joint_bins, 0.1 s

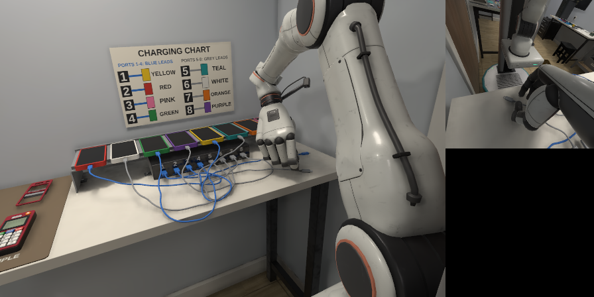R joints 17 27 86 -49 131 160, 469 -174 19, -14 -27 -95, -79 61 -6, 4, tips 25 48 154, 25 85 157, 9 62 105, -14 57 94, -30 56 85. Torso joints 310. Base. Camera -71 268 343, 87 -34 -36, -39 -92 -7

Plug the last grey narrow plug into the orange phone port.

129 129 130 130 123 130 8 128 128 128 128 128 128 128 128 128 128 128 128 128 128 128 128 128 128 128
